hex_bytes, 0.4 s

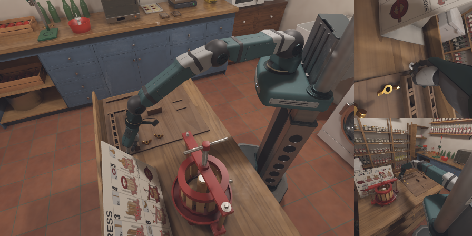R -232 735 562, -1 91 41, -57 33 -75, 0, tips 33 78 94, 29 110 121, 5 40 64. Base. Camera 774, -3 71 70, 100 5 0

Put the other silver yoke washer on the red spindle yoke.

8318318237F67FA7EDFFF800800800800800800800800800800800800
